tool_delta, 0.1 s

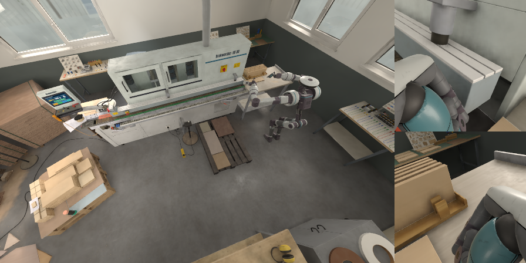R 1338 1673 2319, -58 74 33, 51 2 86, 0, tips 30 54 100, 26 60 154, 8 55 93. L 846 1678 2165, 4 70 71, 98 10 -16, 0, tips 30 -55 100, 26 -60 153, 9 -55 93. Base. Camera 2645, -3 84 54, 100 4 0

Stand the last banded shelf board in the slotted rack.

R499500501t500500500i500498500m500500501 L500500501t500501500i500500500 B500500500
